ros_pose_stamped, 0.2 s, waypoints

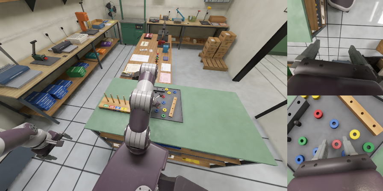R 72 -601 51, -26 -52 -81, -89 46 0, 48. L 434 13 212, 0 0 -100, -11 99 0, 94. Base. Head -65 50. Camera -26 -72 803, 27 -58 -77, -90 -43 0
right_pose: {position: {x: 0.0724, y: -0.6014, z: 0.0513}, orientation: {x: 0.494, y: -0.814, z: 0.161, w: 0.260}}
right_gripper: {position: 0.0481}
left_pose: {position: {x: 0.4345, y: 0.0129, z: 0.2125}, orientation: {x: 0.057, y: -0.998, z: 0.002, w: 0.001}}
left_gripper: {position: 0.0940}
base: {forward: 0.0000, left: 0.0000, turn_left: 0.000}
head: {pan: -1.131, tilt: 0.873}

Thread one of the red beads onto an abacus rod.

right_pose: {position: {x: 0.0718, y: -0.5997, z: 0.0342}, orientation: {x: 0.495, y: -0.813, z: 0.161, w: 0.260}}
right_gripper: {position: 0.0484}
left_pose: {position: {x: 0.4346, y: 0.0128, z: 0.2123}, orientation: {x: 0.057, y: -0.998, z: 0.001, w: 0.001}}
